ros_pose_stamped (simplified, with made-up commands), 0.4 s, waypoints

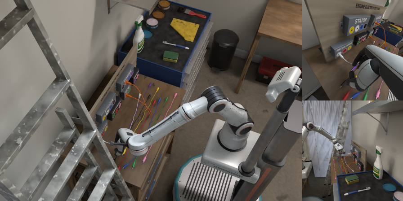R 635 338 87, 31 20 -93, 42 -91 -5, 10, tips 24 44 154, 25 90 157, 9 61 105, -14 57 93, -31 57 82. Base. Camera 176 1174 1737, 20 -58 -79, -92 -38 5
pose: {position: {x: 0.6348, y: 0.3378, z: 0.0870}, orientation: {x: -0.960, y: -0.207, z: -0.177, w: 0.065}}
gripper: {position: 0.0105}
thumb: {thumb_x: 0.0240, thumb_y: 0.0438, thumb_z: 0.1545}
index: {index_x: 0.0245, index_y: 0.0901, index_z: 0.1570}
middle: {middle_x: 0.0089, middle_y: 0.0611, middle_z: 0.1047}
ring: {ring_x: -0.0141, ring_y: 0.0574, ring_z: 0.0927}
little: {little_x: -0.0309, little_y: 0.0566, little_z: 0.0818}
base: {forward: 0.0000, left: 0.0000, turn_left: 0.000}

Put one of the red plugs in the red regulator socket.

pose: {position: {x: 0.5867, y: 0.3659, z: 0.0591}, orientation: {x: -0.875, y: -0.436, z: -0.204, w: 0.059}}
gripper: {position: 0.0137}
thumb: {thumb_x: 0.0240, thumb_y: 0.0414, thumb_z: 0.1545}
index: {index_x: 0.0245, index_y: 0.0913, index_z: 0.1560}
middle: {middle_x: 0.0088, middle_y: 0.0613, middle_z: 0.1050}
ring: {ring_x: -0.0141, ring_y: 0.0566, ring_z: 0.0935}
little: {little_x: -0.0305, little_y: 0.0555, little_z: 0.0846}
base: {forward: 0.0002, left: -0.0001, turn_left: -0.001}
